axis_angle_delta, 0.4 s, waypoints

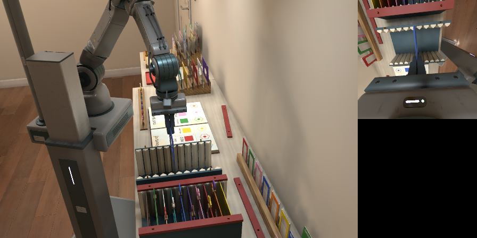R -186 -420 251, 0 -1 -100, -38 92 -1, 1. Base. Camera -1055 -713 847, 82 25 -52, 26 -96 -5

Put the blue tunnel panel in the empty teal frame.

position: 0.0 0.2 -7.1; rotation: 0.01 0.02 1.00 0.5; gripper: 0.0
base: 0.0 0.0 0.0
